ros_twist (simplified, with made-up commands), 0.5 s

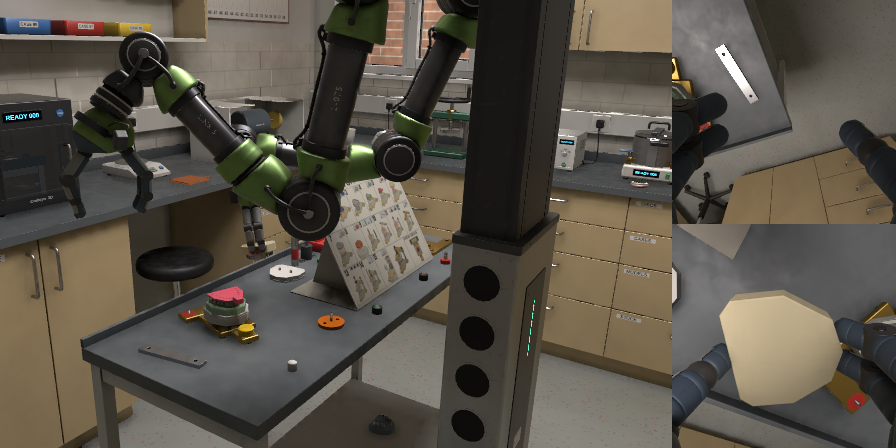R 450 30 134, -25 7 -97, -58 79 21, 64, tips 0 -41 145, 12 40 147, -12 40 147. L 387 462 331, -1 0 -100, 41 91 0, 74, tips 0 46 146, 12 -45 147, -12 -45 147. Base. Camera -418 1048 590, 52 -80 -29, -84 -55 2

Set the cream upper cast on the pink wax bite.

right_twist: {linear: {x: -0.065, y: 0.197, z: 0.016}, angular: {x: 0.01, y: -0.34, z: 0.77}}
right_gripper: {position: 0.049}
right_thumb: {thumb_x: 0.000, thumb_y: 0.000, thumb_z: 0.000}
right_index: {index_x: 0.000, index_y: 0.000, index_z: 0.000}
right_middle: {middle_x: 0.000, middle_y: 0.000, middle_z: 0.000}
left_twist: {linear: {x: 0.000, y: 0.000, z: 0.000}, angular: {x: 0.00, y: 0.00, z: 0.00}}
left_gripper: {position: 0.108}
left_thumb: {thumb_x: 0.000, thumb_y: 0.012, thumb_z: 0.000}
left_index: {index_x: 0.000, index_y: -0.011, index_z: 0.000}
left_middle: {middle_x: 0.000, middle_y: -0.011, middle_z: 0.000}
cmd_vel: {linear: {x: 0.000, y: 0.000}, angular: {z: 0.000}}
